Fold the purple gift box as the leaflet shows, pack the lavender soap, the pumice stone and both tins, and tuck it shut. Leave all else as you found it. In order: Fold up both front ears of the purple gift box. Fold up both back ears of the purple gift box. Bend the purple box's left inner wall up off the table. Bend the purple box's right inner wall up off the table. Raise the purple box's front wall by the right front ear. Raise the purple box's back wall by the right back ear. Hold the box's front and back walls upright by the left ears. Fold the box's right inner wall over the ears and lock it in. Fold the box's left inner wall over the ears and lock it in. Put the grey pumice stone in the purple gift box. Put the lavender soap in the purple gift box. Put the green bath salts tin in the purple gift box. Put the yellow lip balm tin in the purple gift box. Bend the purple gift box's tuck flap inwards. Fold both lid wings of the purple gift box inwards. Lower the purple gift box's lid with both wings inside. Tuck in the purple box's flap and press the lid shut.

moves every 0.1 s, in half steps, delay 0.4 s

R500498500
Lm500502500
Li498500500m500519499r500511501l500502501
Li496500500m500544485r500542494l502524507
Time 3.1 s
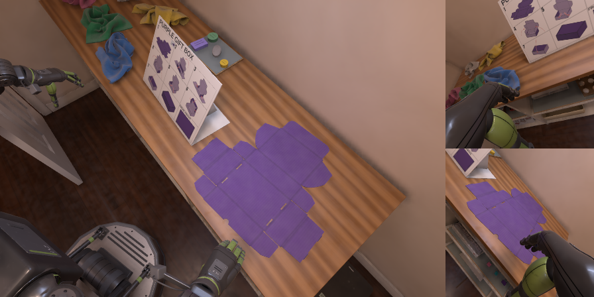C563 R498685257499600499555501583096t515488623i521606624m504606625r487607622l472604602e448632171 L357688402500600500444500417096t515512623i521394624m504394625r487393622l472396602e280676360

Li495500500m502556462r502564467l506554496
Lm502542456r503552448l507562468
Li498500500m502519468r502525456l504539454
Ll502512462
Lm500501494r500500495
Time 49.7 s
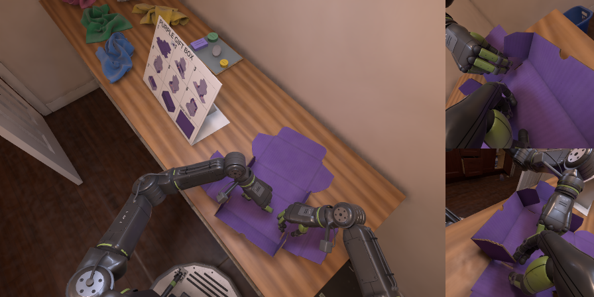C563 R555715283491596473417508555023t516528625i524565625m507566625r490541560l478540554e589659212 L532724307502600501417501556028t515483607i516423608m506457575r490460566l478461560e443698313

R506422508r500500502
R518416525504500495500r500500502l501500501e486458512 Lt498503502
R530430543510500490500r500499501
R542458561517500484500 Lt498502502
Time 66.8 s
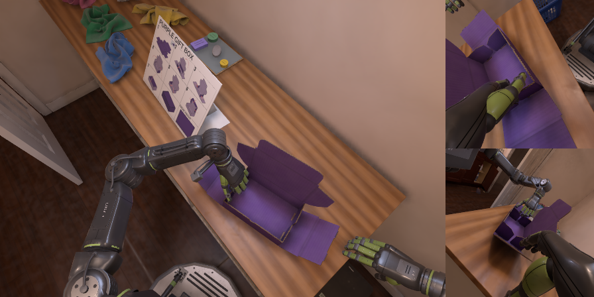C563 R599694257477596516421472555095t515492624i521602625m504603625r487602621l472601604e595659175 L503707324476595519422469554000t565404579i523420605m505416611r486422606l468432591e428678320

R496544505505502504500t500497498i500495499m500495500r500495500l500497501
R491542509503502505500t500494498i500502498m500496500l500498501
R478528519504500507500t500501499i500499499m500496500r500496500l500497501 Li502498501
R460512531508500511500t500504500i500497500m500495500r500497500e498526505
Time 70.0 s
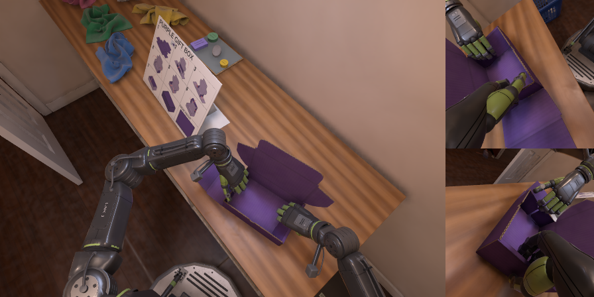C563 R557716289511598515418500558030t516527624i521571625m504573625r488568621l472570609e594670198 L503707324476595519422470554000t565404579i523419605m505416611r487422606l468432591e428678320

Rt500503499
Rt500504499i500494499m500498499r500499500
Rt500505499i500493499
Rt500506499i500492499
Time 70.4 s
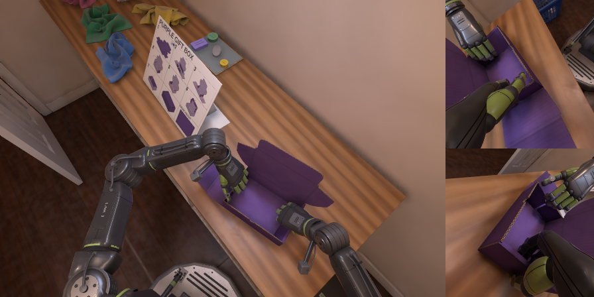C563 R557717289521597511420511559025t516529623i521569625m504570625r488565621l472567609e593668201 L503707324476595519422470554000t565404579i523420605m505416611r487422606l468432591e428678320

Rt500507498r500498500
Rt500508498i499491498m500498500
Rt500509498r500498499
Rt501510497i499490497r500497499
Rt501511497i500490498m500498499 Lr499495502
Rt501514496i500488498m500496499l501498500 Li503497502
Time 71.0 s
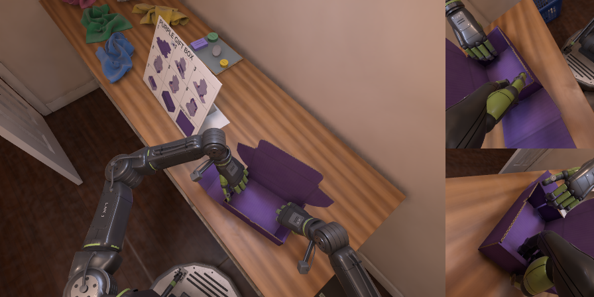C563 R557717289522597511420512559023t516530623i521569625m504569625r488565622l472566609e593667201 L503707324476595519422470554000t565404579i523420605m505416611r487422606l468432591e428678320

R504506500t501515495i500487497m500495499
Rt501516495
Rt501517494i499486496 Lr498496503
Rt501518494i499486496 Li502497502
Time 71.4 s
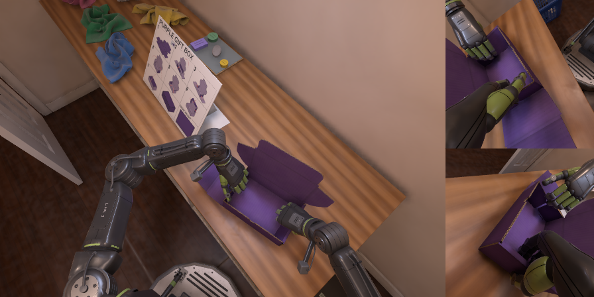C563 R557717288522597511420512559022t516531623i521568625m504568625r487565621l472566609e593667201 L503707324476595519422470554000t565404579i523420605m505416611r487422606l468432591e428678320

Rt502519493i499485496r500497499
hold
R506506499502500504500t502521492m500495498
R508504498506498508500t502522492i500484495m500494498 Lr497496502
R510504497510498510500
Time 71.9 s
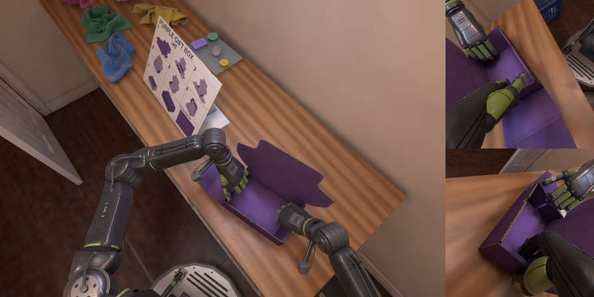C563 R557717288522597511420512559021t516531623i521567625m504567625r487564621l473564609e593667201 L503707324476595519422470554000t565404579i523420605m505416611r487421606l468432591e428678320

R510502497513496511500t502522491i500482495r501496499
R508500498513496511500t502523491i499481495m500492498l500498500
R506498499511496512500t502522491i499480494m501492498r501495499
R506496499513496511500t502522491i499481494m501493498r500495499l500497500 Li501497502r498496502
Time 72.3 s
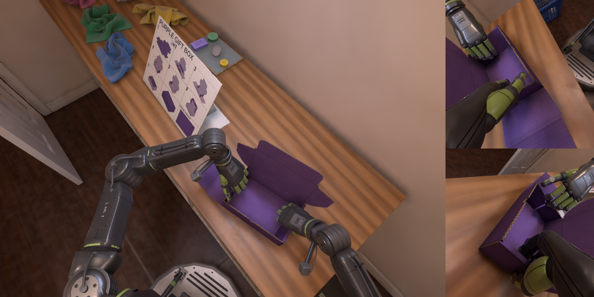C563 R557717288518597514419506558019t516533623i521567625m504567625r487564621l473564609e594669198 L503707324476595519422470554000t565404579i523420605m505416611r487422606l468432591e428678320

R504496500514496513500t502522491i499483494m500494498r500495499
R503496501513496511500t502521490i498483493m500494498r500495498l500497500
R501496502510498506500t502522490i498482493m500493498r500494498l500497499
R502496504509498504500t503523489i499481493l501496499
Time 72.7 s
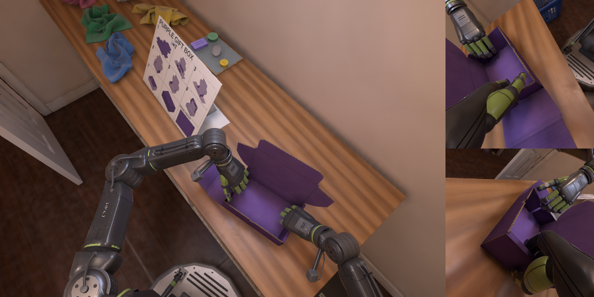C563 R558718288510597522418496556008t516539621i521561625m504562624r488562621l473563609e595672194 L503707324476595519422470554000t565404579i523420605m505416611r487422606l468432591e428678320

R502494504509498504500t503525488i500481492m500493497
R504496503509500504500t503526487i499481491m500493497r501494498
R504496503508500502500t503527486i498480491
R503496505508500502500
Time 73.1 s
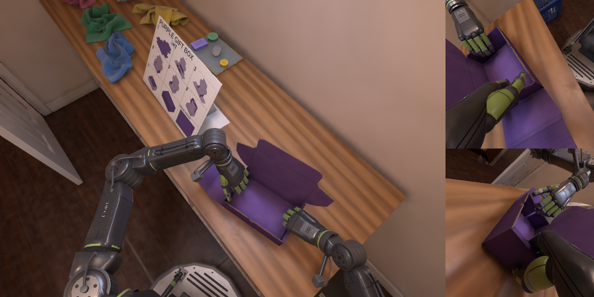C563 R559717287503595530417485553003t516541621i520559625m504560624r488561621l472562610e595676190 L503707324476595519422469554000t565404579i523420605m505416611r487422606l468432591e428678320

Rt504528485i502479490m501492496r501493497
hold
R502496504
Li502496502
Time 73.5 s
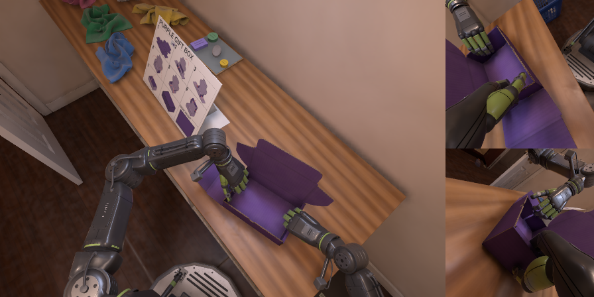C563 R559717287499593536416480550003t515541621i516559625m504560624r488560621l472562610e595678187 L503707324476595519422470554000t565404579i523420605m505416611r487422606l468432591e428678320

R500500500509502495500t500524489i495483493m500494498r500494498
R501506502520502487500t498516494i495487495m500497499r500495498e502498474
R505510504529500482500t497511496i495490496m499498499 Li502497502
R506510506532500479500t497508498i497491497m499499499r500496498l501497499
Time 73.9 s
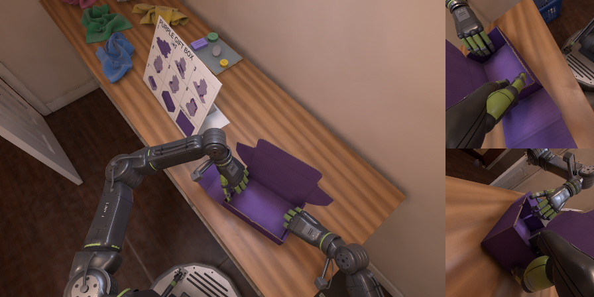C563 R559717288499593537416479550003t518541621i525558625m505559624r488560621l473562610e595678187 L503707324476595519422470554000t565404579i523420605m505416611r487422606l468432591e428678320

R506514506530502479500t497506498i498493497
R506516508530502479500t498504499i499494498m500500499r501496499l502497499
R508518507525502482500t499504499i500495498m500501500r501497499l502498499
R506520503513500491500t499503499i500496499l501499499 Li502498502
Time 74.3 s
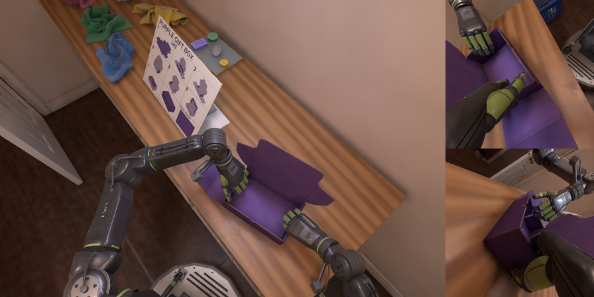C563 R559718289508586551414480547004t517540622i521558625m504560625r488560621l472562610e595678182 L503707324476595519422469554000t565404579i523419605m505416611r487422606l468432591e428678320

R505528502t499505499m500498500
R505536502503500496500t500507498i500495499r499500500l498501500 Lr499497502
R505540502
R505546502t501506498
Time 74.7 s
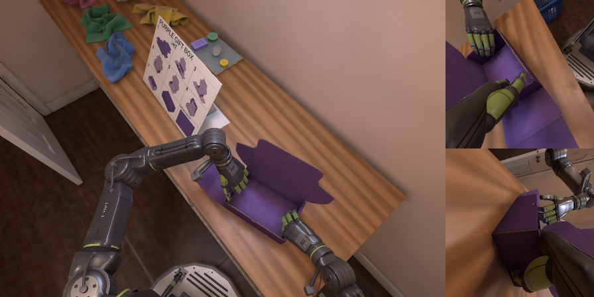C563 R560718290518574565412483544007t516537623i521558625m504560624r488560621l474562609e595680179 L503707324476595519422469554000t565404579i523419605m505416611r486421606l468432591e428678320

R505548502
hold
Li503497502
Lr499498502
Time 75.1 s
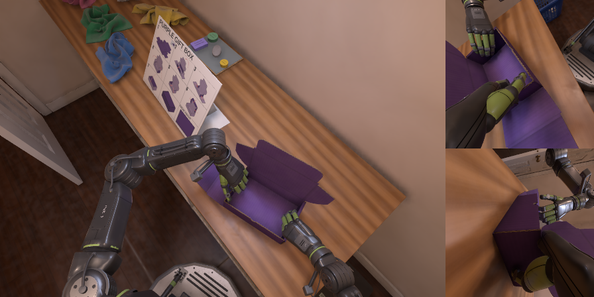C563 R560719290518573565412482544006t515537623i521557625m504559624r487560621l473563609e595680179 L503707324476595519421469554000t565404579i523420605m505416611r487421606l468432591e428678320

hold
R505542502t501503499i500498499m501500500
R505536502t501500500i500499500m500500501
R505526502t500498500i500502500m500502500r500502500l500502500
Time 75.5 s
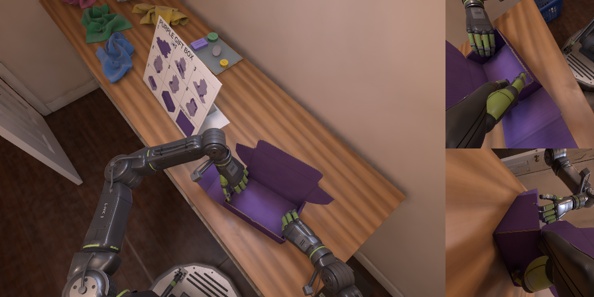C563 R560719290517574565413481545006t514537623i521557625m504559624r487560621l472563609e595681179 L503707324476595519421469554000t565404579i523420605m505416611r487421606l468432591e428678320

R505518502t500496500i500504500m499504500r500505500l500505500 Li503496502r498497501
R505510502t500492501i500509500m500507500r500507500l500507500
R504504500t501492501i500509500l500505500
R503488501496502497500i500506500
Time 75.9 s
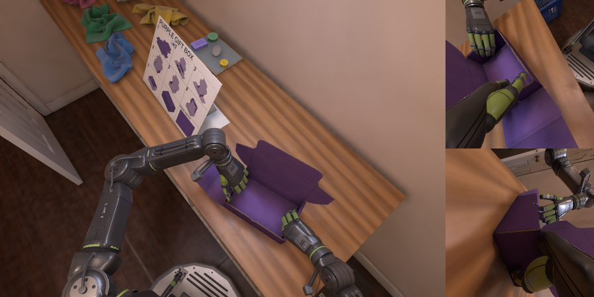C563 R560719290517574565412482545007t514536623i521558625m504560625r487560621l472563609e595681179 L503707324476595519421469554000t565404579i523420605m505416611r487422606l468432591e428678320

R500468500483506502500i500502500e504472516 L494524501
R496450500474506507500e504460529
R493448499468506508500t500499500m500501500 Li503496503
R493452499466506509500
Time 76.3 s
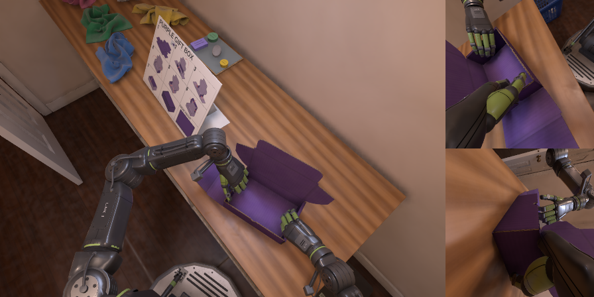C563 R560718290519574565412483545023t515529624i521567625m504566625r487567621l473570609e595680179 L503707324476595519422470554000t565404579i523420605m505416611r487422606l468432591e428678320

R496456500467504511500
R495458498468504513500
R495458498469502514500
R496460500466502513500 Li502496502
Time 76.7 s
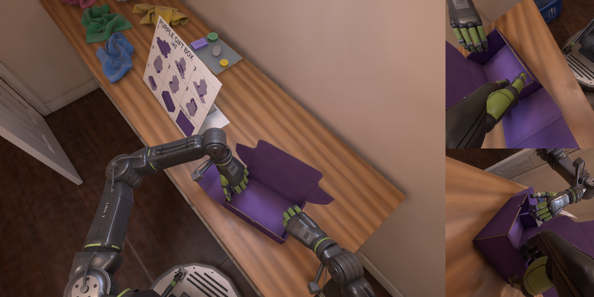C563 R560708289517588544416490553025t515527624i521568625m504567625r487568621l473570609e596671186 L503707324476595519422470554000t565404579i523420605m505416611r487422606l468432591e428678320

R494462501466502513500
R483464507468502513500 Lr497496502
R467468520473502512500
R448484535480500509500e477478567
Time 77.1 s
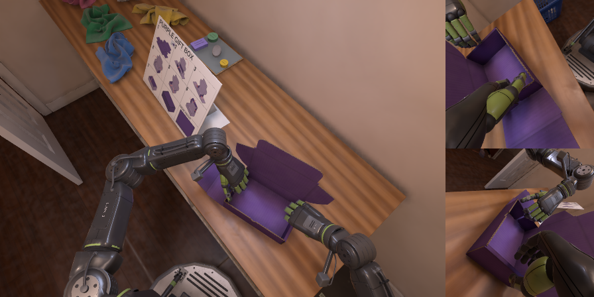C563 R559699288508597521417495556026t515527624i521568625m504568625r487568621l473570609e595666195 L503707324476595519422470554000t565404579i523420605m505416611r487422606l468432591e428678320

R434508547490500503500e475488563
R441540543e480506547
R466574525
R488592511
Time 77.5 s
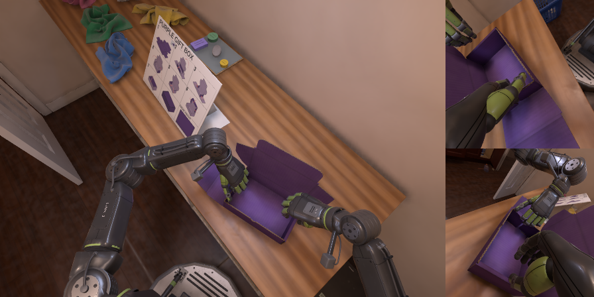C563 R554693290500600503418499558026t515527624i521567625m504568625r487568621l473570609e592662204 L503707324476595519422470554000t565404579i523420605m505416611r487422606l468432591e428678320

R498598505 Li502497503
R501586502
R500560500e502522495
R498540501e499514498
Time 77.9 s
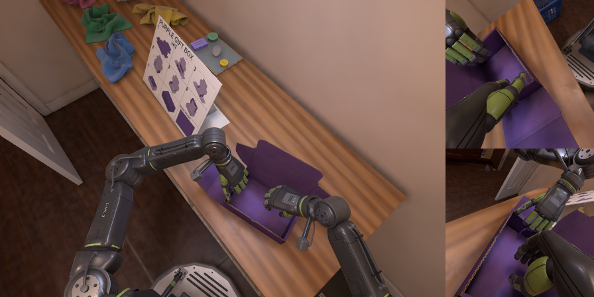C563 R543704296500600500418500558026t515527624i521567625m504568625r487568621l473570609e588663215 L503707324476595519422470554000t565404579i523419605m505416611r487422606l468432591e428678320

R498534501e499518498 Li502496502r498497502
R500532500e499516498
Rt500503500i500499500
R502532499t500509498i500496499m500498499 Li503496502
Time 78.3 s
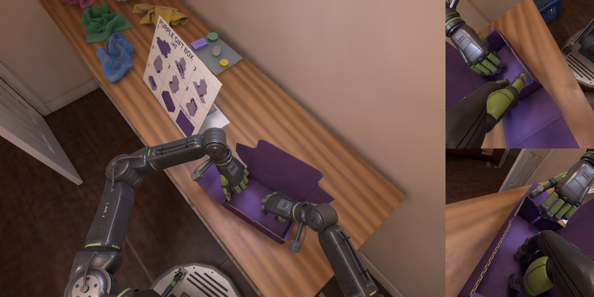C563 R543721297500600501418500558026t515526624i521567625m504568625r487568621l473570609e588672214 L503707324476595519422470554000t565404579i523420605m505416611r487421606l468432591e428677320

Rt501517496i499492498m500496499
Rt501521495i499490498m500495499
Rt502521494 L495506503
Rt501517496 L495474503
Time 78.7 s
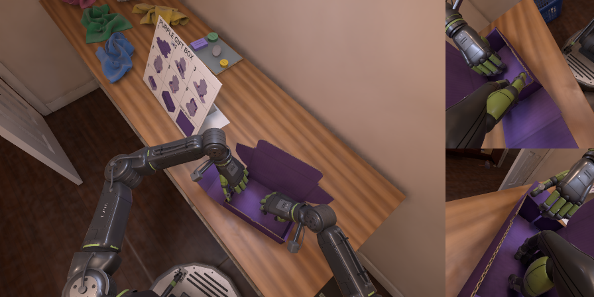C563 R543721297501600501418500558027t515525624i521567625m504567625r487568621l473570609e588672214 L503707324476595519422469554000t565404579i523420605m505416611r486421606l468432591e428677320

Rt499495502i501509502m500504501 L491444505500502504500
Rt498482505i501515504m500509503 L483424511496500497500i499501499r501502499
Rt498478506i501519505m500511504 L483440514495500496500i498503498r502503498
Rt497477506i501519505m500510504 L489472508498500496500i498503498
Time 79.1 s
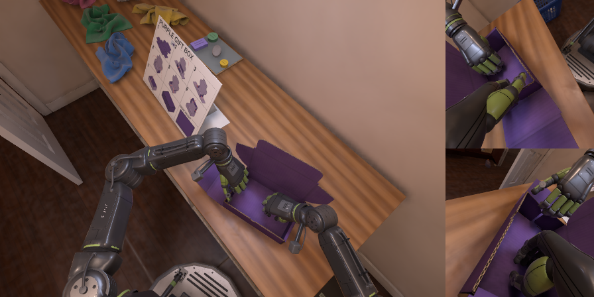C563 R544721297501600501419500558007t516536621i520557622m504561623r487568621l473570609e588672214 L503706324474595519422468554000t565404579i524418606m505416611r485420607l468432591e428677320

Rt497476505i501518504m500509504
Rt497476504i501516503m500508503
Rt497476503i500514502
R503500501500500500500t497477503i500510502
